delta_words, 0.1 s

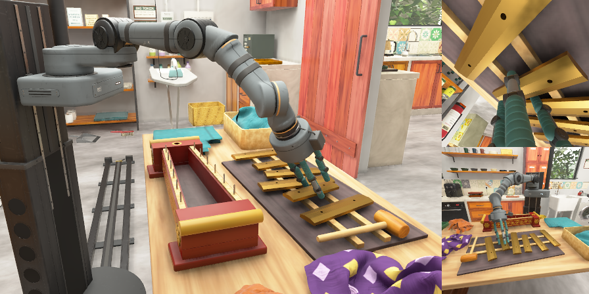R 255 389 833, 49 83 27, -75 56 -35, 50. Base. Camera 440, 0 32 95, 100 0 0

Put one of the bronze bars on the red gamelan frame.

R left 6 up 47 near 2 tipaway 0 close 12 B500500500
